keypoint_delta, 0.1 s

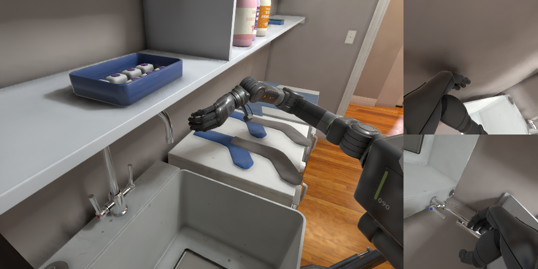R -13 351 659, -96 27 11, -7 13 -99, 47, tips 15 16 124, 21 78 125, 4 78 125, -12 79 122, -28 81 109. L 192 444 8, -72 27 64, 62 -17 77, 96, tips 15 12 123, 21 -106 124, 4 -106 125, -13 -107 122, -28 -104 102. Camera 1465, 1 52 85, 100 -3 0

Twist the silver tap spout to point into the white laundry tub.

R490495478500510497502501487t500500500m500500500r500500500 L500500500500499500500499500
